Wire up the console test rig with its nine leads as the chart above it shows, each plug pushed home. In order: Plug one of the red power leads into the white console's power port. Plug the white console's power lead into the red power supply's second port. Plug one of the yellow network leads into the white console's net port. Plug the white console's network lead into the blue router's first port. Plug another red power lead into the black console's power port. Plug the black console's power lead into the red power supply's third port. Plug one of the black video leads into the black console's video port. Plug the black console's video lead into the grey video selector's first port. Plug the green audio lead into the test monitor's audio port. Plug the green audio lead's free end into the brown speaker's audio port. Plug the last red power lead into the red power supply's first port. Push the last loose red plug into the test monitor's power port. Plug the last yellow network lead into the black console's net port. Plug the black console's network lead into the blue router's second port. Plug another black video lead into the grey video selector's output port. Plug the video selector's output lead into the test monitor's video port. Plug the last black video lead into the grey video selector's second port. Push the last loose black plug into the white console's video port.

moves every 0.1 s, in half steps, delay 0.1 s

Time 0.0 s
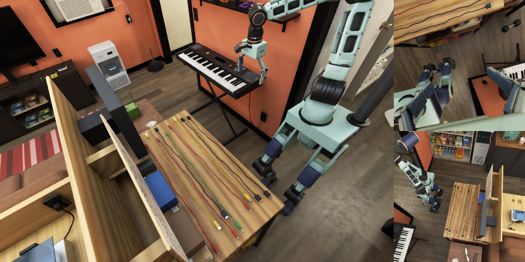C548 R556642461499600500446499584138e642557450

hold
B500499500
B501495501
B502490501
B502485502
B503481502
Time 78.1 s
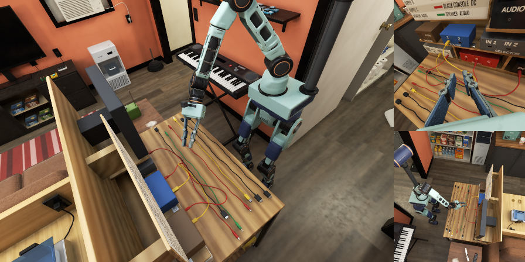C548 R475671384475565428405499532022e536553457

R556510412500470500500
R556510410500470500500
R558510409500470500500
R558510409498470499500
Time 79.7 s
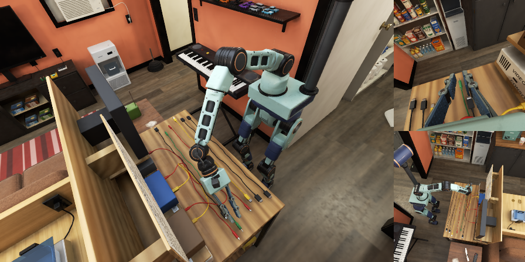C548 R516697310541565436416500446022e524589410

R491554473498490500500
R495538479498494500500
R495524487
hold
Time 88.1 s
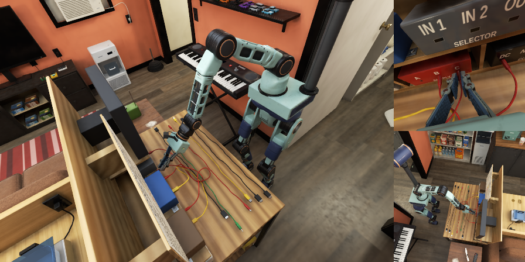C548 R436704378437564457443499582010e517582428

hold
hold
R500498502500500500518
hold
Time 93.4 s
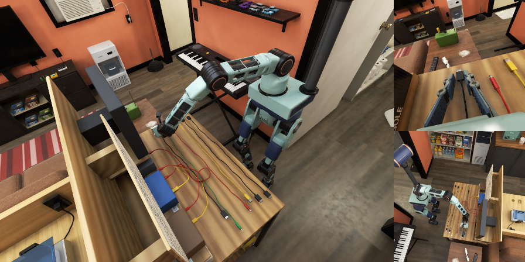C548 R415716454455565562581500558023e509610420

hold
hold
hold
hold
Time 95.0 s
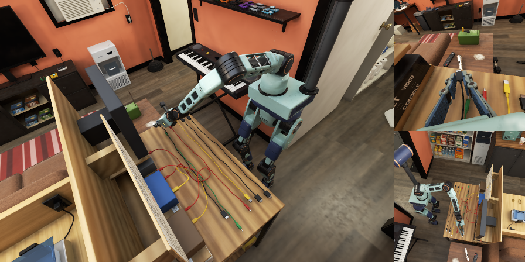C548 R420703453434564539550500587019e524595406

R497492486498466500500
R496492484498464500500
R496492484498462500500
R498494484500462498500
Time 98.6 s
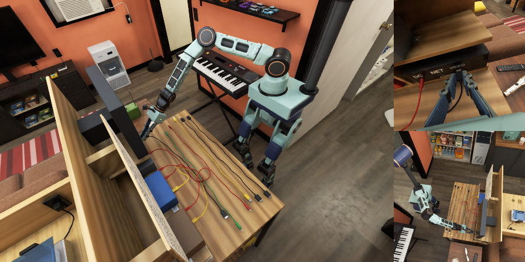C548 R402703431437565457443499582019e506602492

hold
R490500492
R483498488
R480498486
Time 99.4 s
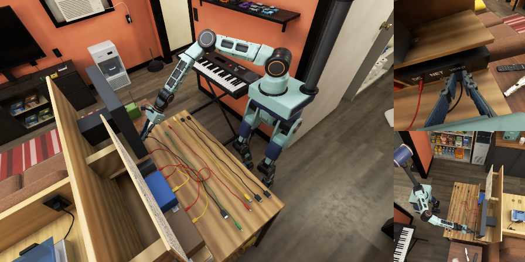C548 R401703430438566458443499582019e506607495

R497500497
R500500498
R502498500
R502498500
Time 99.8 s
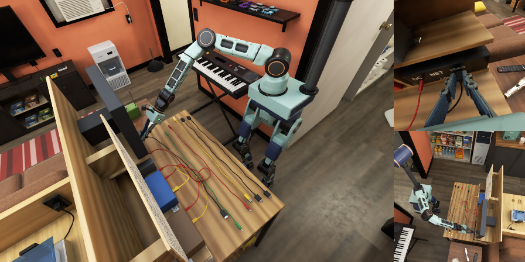C548 R401703430437565457443499582019e506604493

hold
hold
R502498501500500500510
hold
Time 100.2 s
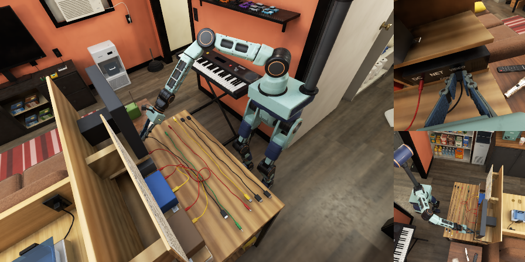C548 R401703430437565457443499582019e506603492

hold
hold
R507492504
R522474513
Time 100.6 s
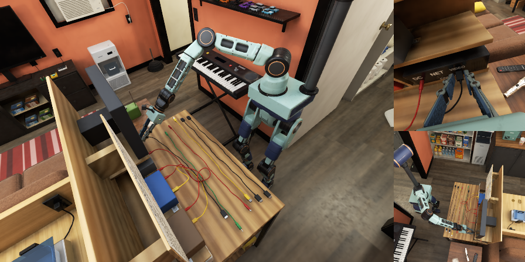C548 R401703430437565457443499582029e506603492

R539452515500496502500
R556438509500492500500
R565434494500486498500
R567434477500480498500
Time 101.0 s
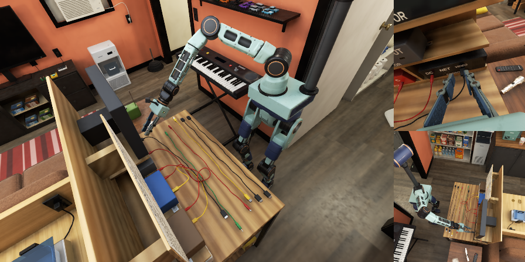C548 R411692433439565455440499580029e511592495

R566430467498474500500
R570430458498472500500
R569430456498472500500
R571434454498470500500
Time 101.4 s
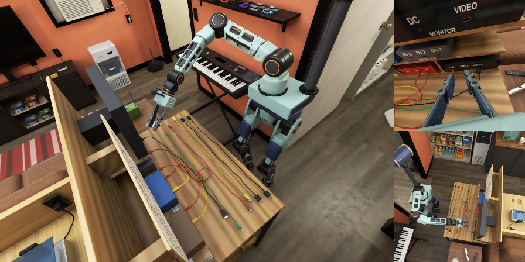C548 R426677426448565445427499568029e522598517

R572440449498470500500
R572450441498470500500e512526522
R573460430500468500500e499530511
R570474425500468498500
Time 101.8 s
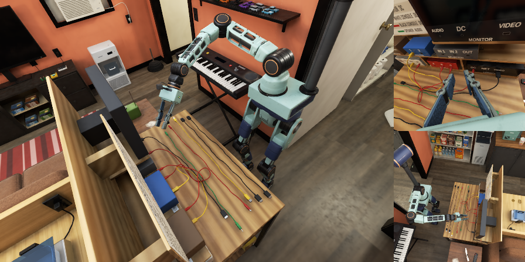C548 R442666414461565435414499551029e527601523

R567486420498470499500
R561498415498472500500
R561506413500472500500
R559510413500472500500e460526464
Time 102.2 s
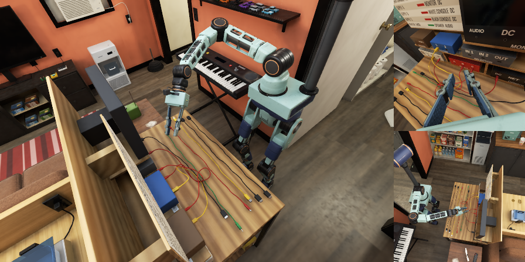C548 R457663397476565428405499531029e523604520

R558512411500474500500e456532457
R556512412500474498500e457526453
R556510412498474499500e458524447
R557512414498474500500e459524442
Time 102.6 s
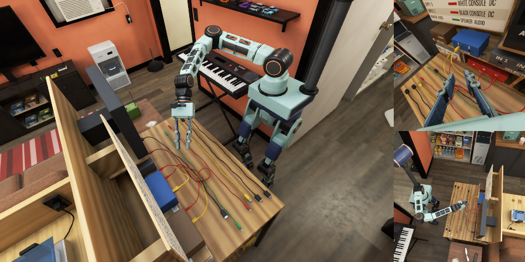C548 R470666377492565424401500510029e514609510

R557512414500474500500e460524438
R557512414500474500500e463522435
R557514414500474500500e466524430
R557518414500474500500e467532424
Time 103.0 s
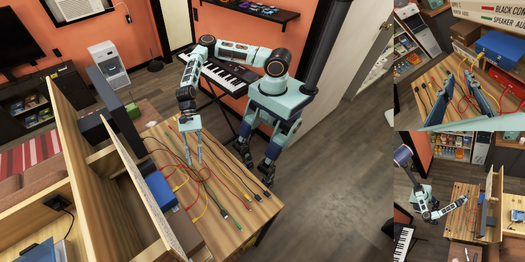C548 R483669358507565424400499490029e505614496

R555526416500472500500
R553540421498472500500
R546556429498474500500
R538572439500476500500
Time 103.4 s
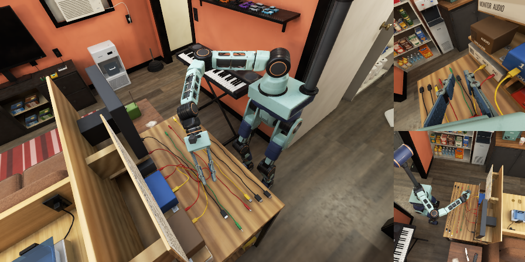C548 R496676340523565427405500469029e499622479

R529584452500478500500e495570437
R522594464498480500500e502576448
R518594471500484500500e506570451
R513578478500488502500e508556459
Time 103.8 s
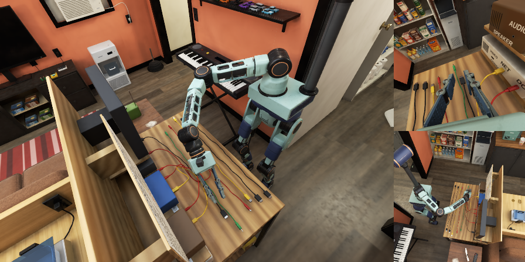C548 R502695330536564432411500454029e498638463

R510562483500490502500
R505544488500492500500
R502530493500494500500
R501512498
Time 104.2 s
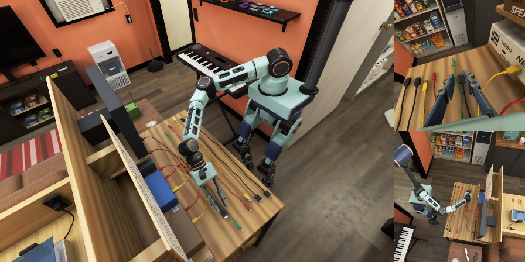C548 R504708327541565435415500447029e500648455

hold
hold
hold
R501512496
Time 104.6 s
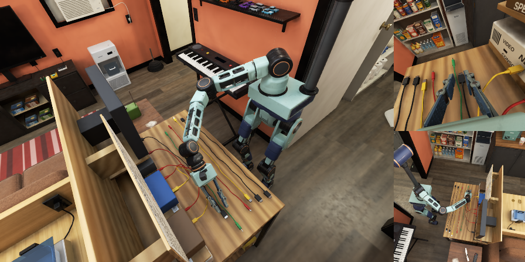C548 R504709326541565436416500446029e500649455

R502524491
R502530491
R501528496
R500522498e501498496
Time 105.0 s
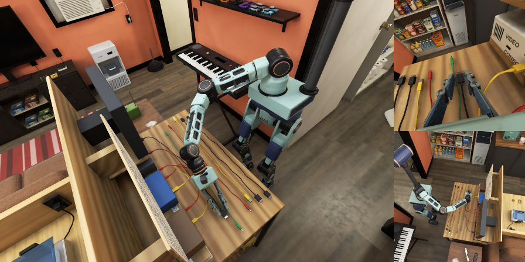C548 R505714325541565436416500446029e501651453

R500516500e499492496
R500508500e498490499
Re500498500
hold
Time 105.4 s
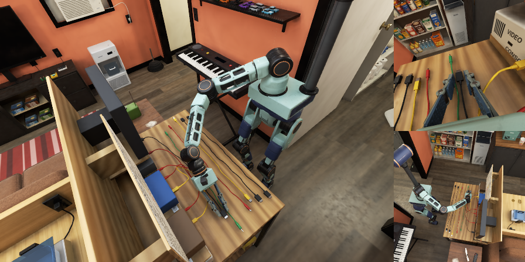C548 R505716325541564435416500446029e501650452

R500504500500500502471
hold
hold
hold
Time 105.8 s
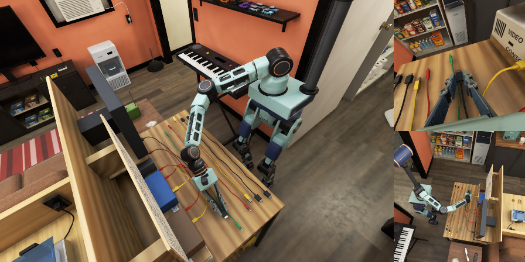C548 R505716325541565436416499446020e501650452

hold
hold
hold
hold
R500480506500504500500
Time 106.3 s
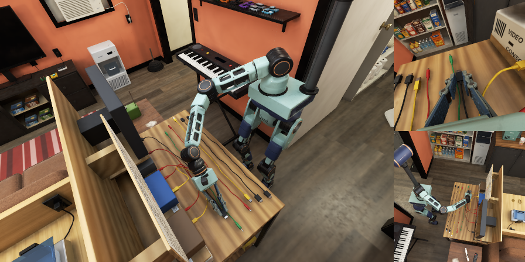C548 R505716325541565436416499446019e501650452

R499456515500510500500
R497428528500518500500
R490414535502526500500
R483416539502530500500e493406570
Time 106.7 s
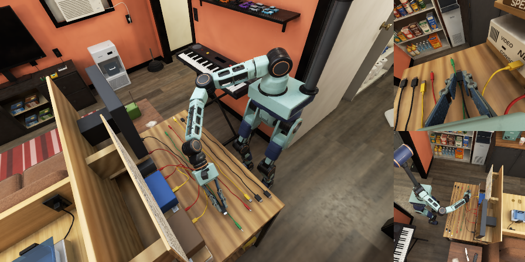C548 R504708328535565432412499453019e499642459

R481424540500532498500
R479424540500534498500
R477426541500534500500
R475434541500534500500
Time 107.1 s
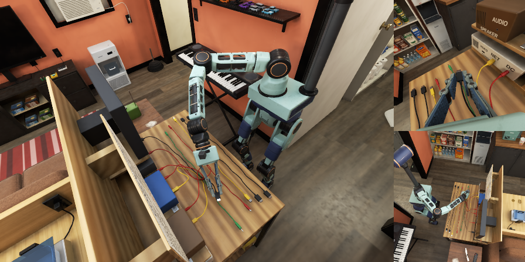C548 R500689337517565426403499477019e498618472

R472440544501534498500
R466450547501534498500
R465462550502534500500e570350466
R460472553500536500500e581354445
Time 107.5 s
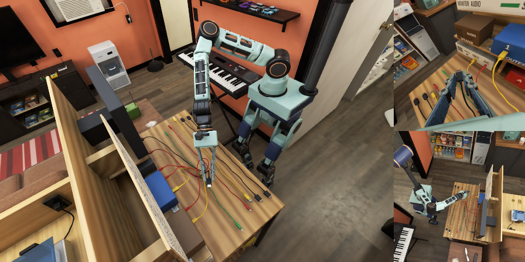C548 R493676347497565424400500503019e508587475

R452476557500536500500e584380440
R451486561502536500500e575414446
R447492562502536501500
R444498563500536502500
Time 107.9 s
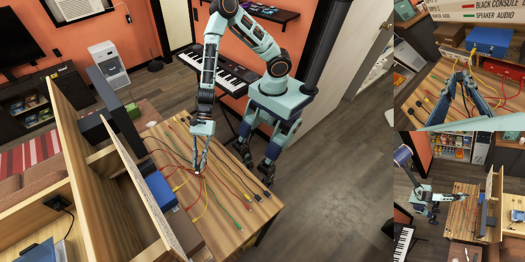C548 R484671359477565427405500530019e525562465

R444500565500536500500
R445500567502536500500
R445502567502536500500
R444502565502536501500
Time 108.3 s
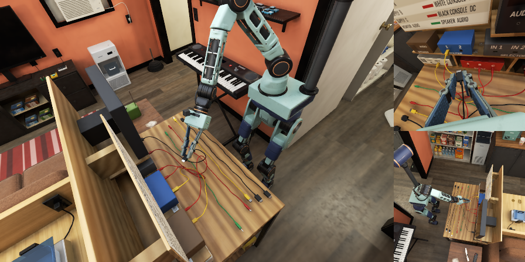C548 R471670374458564436416500555019e534554458

R442504558500534502500
R430510534500532500500
R419518508500530500500
R426520483500520502500
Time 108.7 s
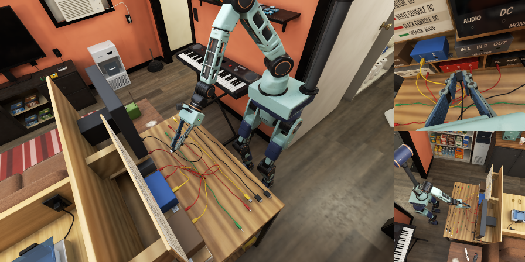C548 R457671385443564448433500574019e535554452

R443516469500512502500
R460514471500506502500
R476510477500504502500
R487506489
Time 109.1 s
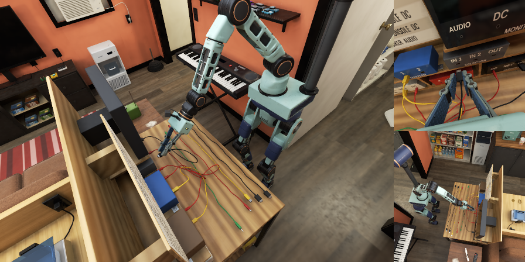C548 R444674380437563455441500581019e530560443

hold
hold
hold
hold
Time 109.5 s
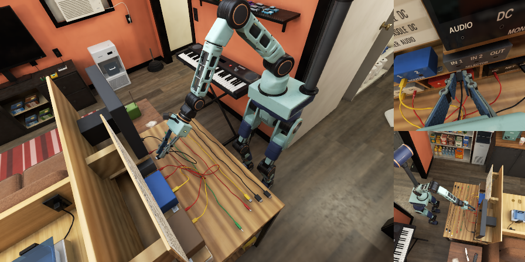C548 R442675379436563455442500582019e530561440

R495498497
R488498493499502502500
R485498491
R488500493
R492500494
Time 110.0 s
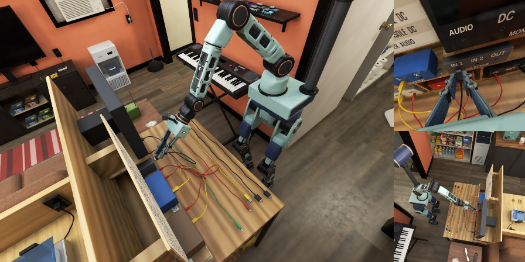C548 R440675378435562455443500582019e529562439

R492500494
R492500494
R490500492
hold
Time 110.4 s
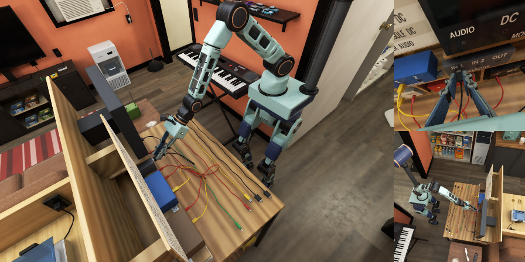C548 R439675376436562456443499582019e528563439

hold
hold
R490498492
R485498489
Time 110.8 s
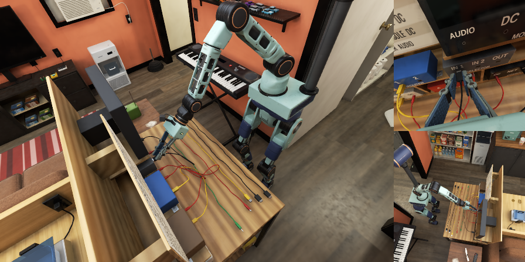C548 R438675376436562456443499582019e528563438

R480498486
R478498485
R482498486
R485498489
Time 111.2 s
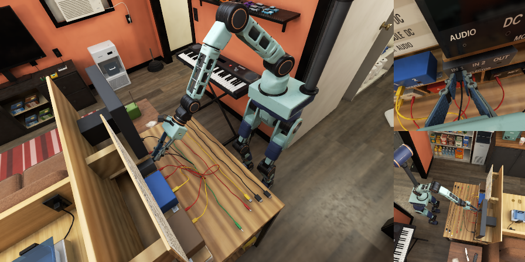C548 R437675375436564456443499582019e528563438

R490498492
R495500495
R500500498
R502500500
